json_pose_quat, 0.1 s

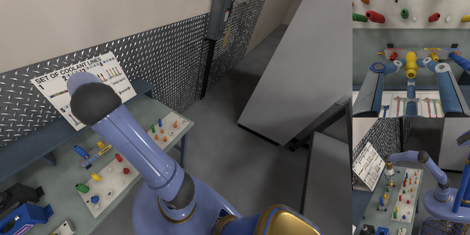R 559 -32 183, 0 0 -100, 49 87 0, 25, tips 0 -21 146, 18 10 146, -17 10 146. Base. Camera -10 90 730, 43 -52 -74, -77 -64 0
{"arm": {"position": [0.559, -0.032, 0.183], "rotation": [0.001, -0.256, -0.967, 0.000], "gripper": 0.025, "thumb": [0.000, -0.021, 0.146], "index": [0.018, 0.010, 0.146], "middle": [-0.017, 0.010, 0.146]}, "base": [0.000, 0.000, 0.000]}

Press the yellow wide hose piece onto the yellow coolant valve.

{"arm": {"position": [0.578, 0.025, 0.184], "rotation": [0.000, -0.256, -0.967, -0.001], "gripper": 0.010, "thumb": [0.000, -0.004, 0.138], "index": [-0.003, -0.002, 0.134], "middle": [0.003, -0.002, 0.134]}}
